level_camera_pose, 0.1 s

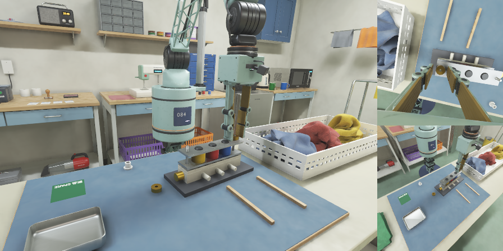R 160 210 652, 1 100 0, -81 1 -59, 46. Base. Camera 354, 1 29 96, 100 -3 0
R540552413501600500419501441046 B500500500

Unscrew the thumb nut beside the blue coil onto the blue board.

R540552413501600500419501441016
